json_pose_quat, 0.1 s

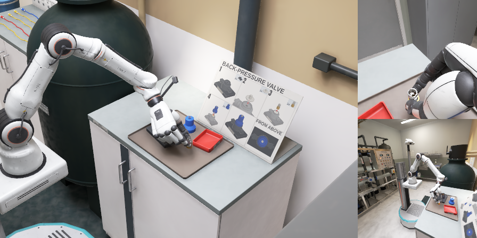R 577 -384 936, 42 -47 -78, -75 -66 0, 6, tips 22 47 176, 22 84 178, 9 64 89, -14 61 80, -31 59 72. Camera -477 -1286 2055, 60 54 -59, 68 -73 2
{"arm": {"position": [0.577, -0.384, 0.936], "rotation": [0.137, 0.859, -0.387, 0.304], "gripper": 0.006, "thumb": [0.022, 0.047, 0.176], "index": [0.022, 0.084, 0.178], "middle": [0.009, 0.064, 0.089], "ring": [-0.014, 0.061, 0.080], "little": [-0.031, 0.059, 0.072]}}

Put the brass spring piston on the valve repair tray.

{"arm": {"position": [0.576, -0.396, 0.907], "rotation": [0.141, 0.854, -0.397, 0.307], "gripper": 0.000, "thumb": [0.023, 0.057, 0.173], "index": [0.024, 0.074, 0.175], "ring": [-0.014, 0.060, 0.080], "little": [-0.030, 0.059, 0.073]}}
